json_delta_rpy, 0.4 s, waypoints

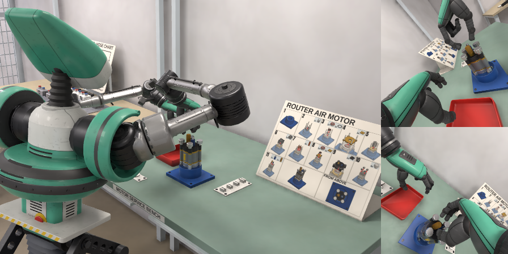R 495 -147 186, 1 -1 -100, 95 -31 2, 29, tips 15 25 124, 24 69 126, 6 68 125, -10 41 65, -22 39 59. L 623 -51 121, 5 -34 -94, -12 93 -34, 68, tips 15 -5 125, 24 -88 125, 6 -88 125, -10 -40 66, -22 -39 60. Base. Camera -747 -883 722, 81 48 -34, 51 -86 1

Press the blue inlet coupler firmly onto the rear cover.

{"right": {"position": {"x": -0.3, "y": 0.4, "z": 13.7}, "rotation": {"roll": 0.0, "pitch": 0.0, "yaw": 0.1}, "thumb": {"thumb_x": 0.0, "thumb_y": -0.6, "thumb_z": 0.1}, "index": {"index_x": -0.2, "index_y": -0.9, "index_z": 0.0}, "middle": {"middle_x": 0.0, "middle_y": 0.2, "middle_z": 0.1}, "ring": {"ring_x": -0.2, "ring_y": -0.4, "ring_z": 0.9}, "little": {"little_x": 0.0, "little_y": 0.1, "little_z": 1.0}}, "left": {"position": {"x": -0.3, "y": -0.1, "z": -0.6}, "thumb": {"thumb_x": 0.1, "thumb_y": 0.8, "thumb_z": 0.0}, "index": {"index_x": 0.0, "index_y": -0.2, "index_z": 0.0}, "middle": {"middle_x": 0.0, "middle_y": -0.2, "middle_z": 0.0}, "ring": {"ring_x": 0.0, "ring_y": 0.0, "ring_z": 0.1}, "little": {"little_x": 0.2, "little_y": 0.0, "little_z": 0.0}}}
